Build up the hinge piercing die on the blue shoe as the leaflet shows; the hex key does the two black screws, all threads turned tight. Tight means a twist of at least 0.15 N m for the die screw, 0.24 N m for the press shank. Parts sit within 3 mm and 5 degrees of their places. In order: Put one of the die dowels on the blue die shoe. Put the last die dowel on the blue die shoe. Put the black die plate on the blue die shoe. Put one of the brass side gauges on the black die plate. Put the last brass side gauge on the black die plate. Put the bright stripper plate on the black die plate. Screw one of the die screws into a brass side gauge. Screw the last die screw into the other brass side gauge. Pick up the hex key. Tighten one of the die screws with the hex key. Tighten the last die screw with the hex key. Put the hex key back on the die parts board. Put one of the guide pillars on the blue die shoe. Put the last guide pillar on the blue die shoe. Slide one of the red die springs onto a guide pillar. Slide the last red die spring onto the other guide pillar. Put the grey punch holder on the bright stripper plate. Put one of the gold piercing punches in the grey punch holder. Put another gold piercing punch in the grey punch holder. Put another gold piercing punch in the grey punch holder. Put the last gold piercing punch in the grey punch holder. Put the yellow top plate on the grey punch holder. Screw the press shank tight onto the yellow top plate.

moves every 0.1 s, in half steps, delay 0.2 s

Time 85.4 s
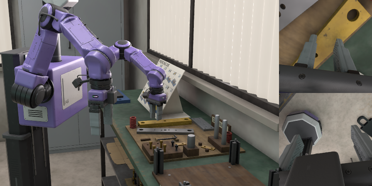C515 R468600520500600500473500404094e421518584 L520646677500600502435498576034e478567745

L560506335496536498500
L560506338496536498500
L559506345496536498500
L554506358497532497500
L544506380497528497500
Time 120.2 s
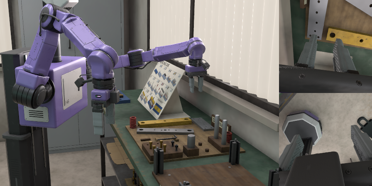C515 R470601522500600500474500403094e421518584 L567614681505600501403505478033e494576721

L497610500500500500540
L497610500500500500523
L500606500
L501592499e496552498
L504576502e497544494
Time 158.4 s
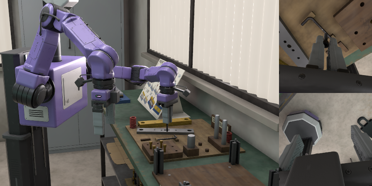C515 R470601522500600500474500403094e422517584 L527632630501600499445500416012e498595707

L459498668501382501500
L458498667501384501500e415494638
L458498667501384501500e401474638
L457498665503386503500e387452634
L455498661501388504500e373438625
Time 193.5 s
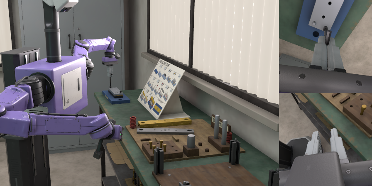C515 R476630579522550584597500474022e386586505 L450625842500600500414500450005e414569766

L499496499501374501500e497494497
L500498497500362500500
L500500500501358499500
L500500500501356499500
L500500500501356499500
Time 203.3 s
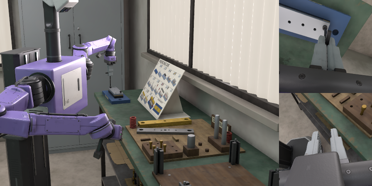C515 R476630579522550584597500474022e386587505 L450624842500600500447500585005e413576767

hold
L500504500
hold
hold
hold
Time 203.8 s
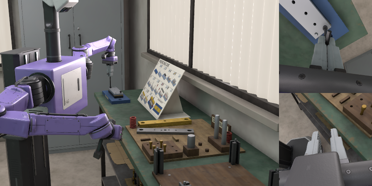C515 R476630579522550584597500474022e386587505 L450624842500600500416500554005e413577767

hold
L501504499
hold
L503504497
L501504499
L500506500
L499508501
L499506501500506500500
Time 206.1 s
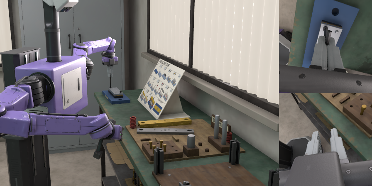C515 R476630579522550584597500474022e386586505 L450626842500600500596500530005e413573767

L497500503500644500500
L497500503500644500500
L499500501500644500500
L499502501501644501500
L499502501501644501500
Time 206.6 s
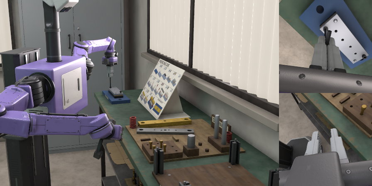C515 R476630579522550584597500474022e386586505 L450626842500600500576500435005e413571766

L499502501501644501500
L499502501500644500500
L499502501500644500500
L499502501500644500500e506490500
L499502501501644501500
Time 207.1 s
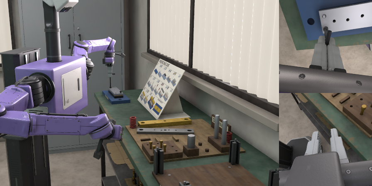C515 R476630579522550584597500474022e386586505 L450626842500600500486500401005e413571766

L499502501501638501500
L500502503500600503500
L500500503500556503500
hold
hold
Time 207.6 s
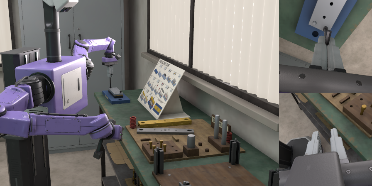C515 R476630579522550584597500474022e386586505 L450626842501600500414500449006e414569766

hold
hold
L499492501503492500500
L499486501503478500500
L499484501503442500500
L499488501501404499500
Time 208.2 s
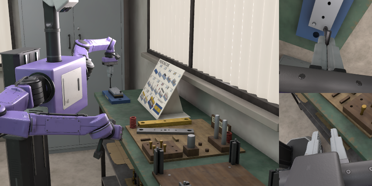C515 R476630579522550584597500474022e386586505 L450626842500600500413500452006e415569766

L499496501500374500500
L500500500499362499500
L499500499500358500500
L499500499500356500500e496500498
L500498497500356500500
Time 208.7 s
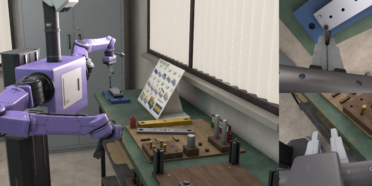C515 R476630579522550584597500474022e386586505 L450624842500600500466500406005e414569766

L499498499500356500500
L501500499500356500500
L500500500500356500500
L501500499500356500500
L501500499500356500500
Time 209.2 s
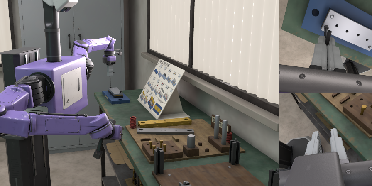C515 R476630579522550584597500474022e386586505 L450624842500600500561500421005e414570766

L501500499500356500500e499502499
L501500499500356500500
L500500500501356501500
L500498500500356500500
L500498500500356500500
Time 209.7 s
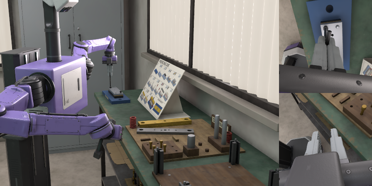C515 R476630579522550584597500474022e386586505 L450624842500600500600500509005e413571766

L500500500500356500500
L501500499500356500500
L501500499500356500500
L500500500500356500500
L500500500500356500500e503504503
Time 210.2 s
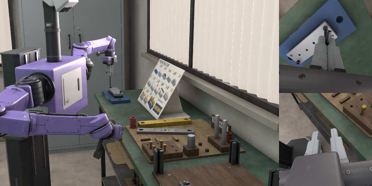C515 R476630579522550584597500474022e386586505 L450624842500600500546500589005e413573767

L501500501500356500500
L501500501500356500500
L500498500500356500500
L500500500500362500500
L500504500500400500500
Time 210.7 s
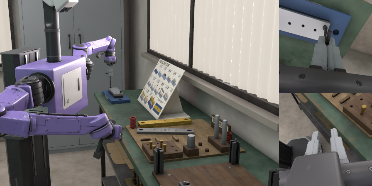C515 R476630579522550584597500474022e386587505 L450624842500600500450500586005e413575767

L501508499500444500500
hold
hold
hold
hold
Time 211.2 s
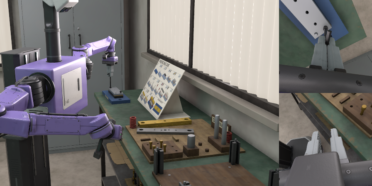C515 R476630579522550584597500474022e386586505 L450625842500600500412500548005e413577767

L500500500
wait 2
L500502500
L500504500500498500500
L500506500
L500504500500524500500
L500502500500566500500
L500500500500608500500
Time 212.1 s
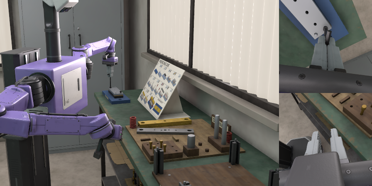C515 R476630579522550584597500474022e386587505 L450626842500600500412500548005e413577767

L500500500500632500500
L500500500500640500500
L500500500500642500500
L500500500500644500500
L499500501500644500500e503482497
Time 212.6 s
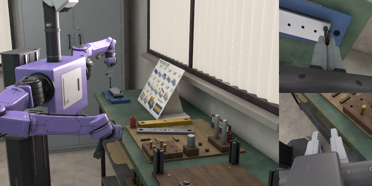C515 R476630579522550584597500474022e386587505 L450626842500600500470500595005e413576767

L499500501501644501500
L499500501501644501500
L499500501501644501500
L499500501501644501500
L499500501501644501500
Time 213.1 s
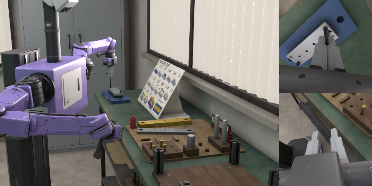C515 R476630579522550584597500474022e386587505 L450626842500600500564500577005e413574767

L499500501501644501500
L499500501500644500500
L499500501500644500500
L499500501500644500500
L499500501501644499500
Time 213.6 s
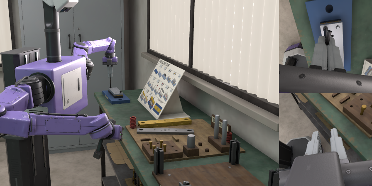C515 R476630579522550584597500474022e386587505 L450626842500600500599500487005e413572767

L499500501501644499500
L499500501500646500500
L500500503501646501500e504488499
L500500503501644501500
L500500503501644501500
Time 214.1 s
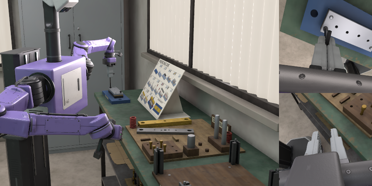C515 R476630579522550584597500474022e386587505 L450626842500600500542500409005e413571766

L499500501500644500500
L500500500500472500500
hold
hold
hold
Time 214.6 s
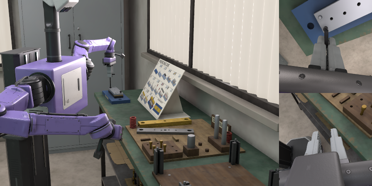C515 R476630579522550584597500474022e386586505 L450626842500600499475499403006e414570766

hold
L501500501501510499500
L500500500500524500500
L501500501500534500500
L500500500500538500500
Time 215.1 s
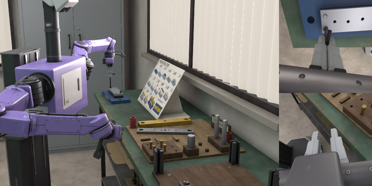C515 R476630579522550584597500474022e386586505 L450626842500600500504500400006e413571766

L500500500500538500500
L500500500501538499500
L500500500500538500500
L500500500500500500500
hold
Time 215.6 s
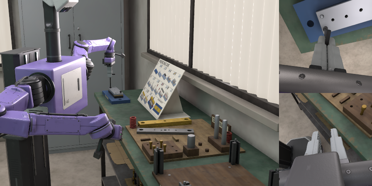C515 R476630579522550584597500474022e386586505 L450626842500600500479500402006e413570766

hold
hold
hold
L500500500501490499500
L500500500501484499500
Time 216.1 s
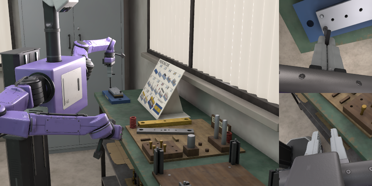C515 R476630579522550584597500474022e386586505 L450626842500600500482500402006e414571766

L500496500500484500500
L500492500500490500500
L501484501
L501478499
L505470493
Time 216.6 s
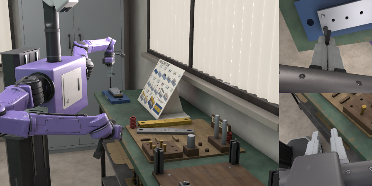C515 R476630579522550584597500474022e386586505 L450626842500600500489500401006e413571766

L505468487500496500500
L506474486500476500500
L508484488500450500500
L509492483500422500500
L512496478500402500500
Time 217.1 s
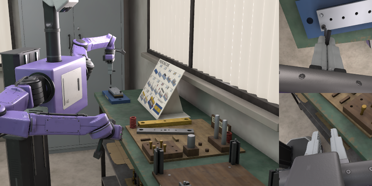C515 R476630579522550584597500474022e386586505 L451620840500600500496500400006e413568765

L515498472500390500500
L518498467500384500500e479496495
L520498465500382500500
L521500464499382499500
L521500464499380499500
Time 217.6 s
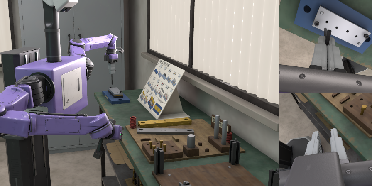C515 R476630579522550584597500474022e386586505 L454620835500600500561500421006e409568765

L520500465499380499500
L520498465499380501500
L520498465499380501500
L520498465499380501500
L520498465500380500500
